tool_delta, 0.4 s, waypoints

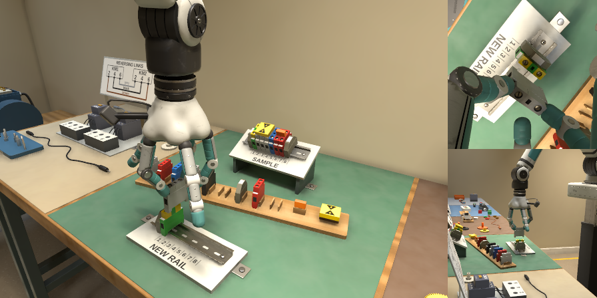R -77 254 431, -4 100 3, 77 1 64, 36, tips 0 -26 147, 102 -33 138, 15 23 147, -14 19 146, -104 -34 136. Camera 1220, 0 41 91, 100 1 0

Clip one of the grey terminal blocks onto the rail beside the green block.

R500500504500500500496t500502499i504499496m498497499r500499500l500500500
